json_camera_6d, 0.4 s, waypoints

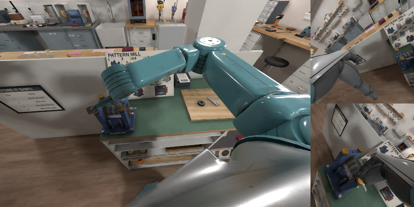R -158 18 452, -2 67 75, -52 -64 56, 0, tips 24 50 119, 22 57 125, 7 58 125. L -375 -42 120, 0 67 74, 50 64 -58, 96, tips 15 12 123, 21 -106 124, 4 -106 125. Base. Head -30 48. Camera 1383, 0 -67 -74
{"right": {"position": [-0.158, 0.018, 0.452], "rotation": [-0.852, 0.377, -0.362, -0.522, -0.644, 0.559], "gripper": 0.000, "thumb": [0.024, 0.050, 0.119], "index": [0.022, 0.057, 0.125], "middle": [0.007, 0.058, 0.125]}, "left": {"position": [-0.375, -0.042, 0.120], "rotation": [0.866, -0.372, 0.335, 0.500, 0.642, -0.581], "gripper": 0.096, "thumb": [0.015, 0.012, 0.123], "index": [0.021, -0.106, 0.124], "middle": [0.004, -0.106, 0.125]}, "base": [0.000, 0.000, 0.000], "head": [-0.523, 0.836]}

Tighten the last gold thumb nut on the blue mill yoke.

{"right": {"position": [-0.150, 0.021, 0.451], "rotation": [-0.853, 0.384, -0.354, -0.523, -0.633, 0.571], "gripper": 0.005, "thumb": [0.016, 0.034, 0.122], "index": [0.024, 0.063, 0.125], "middle": [0.006, 0.062, 0.124]}, "left": {"position": [-0.374, -0.041, 0.119], "rotation": [0.866, -0.371, 0.336, 0.500, 0.643, -0.580], "gripper": 0.096, "thumb": [0.015, 0.012, 0.123], "index": [0.021, -0.106, 0.124], "middle": [0.004, -0.106, 0.125]}, "base": [0.000, 0.000, 0.000], "head": [-0.523, 0.836]}
